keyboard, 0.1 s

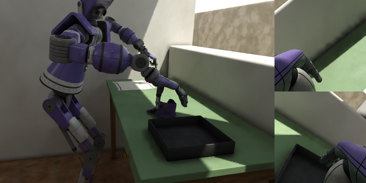R 142 292 837, 16 99 0, 99 -16 5, 94, tips 15 -8 124, 21 101 126, 4 101 125, -13 102 122. L 123 290 1737, 3 100 1, -99 3 -12, 23, tips 15 -20 124, 15 -73 125, 6 -43 74, -10 -41 66. Base. Camera 1230, 0 27 96, 100 -1 0

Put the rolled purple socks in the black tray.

R> a1 w1 x1
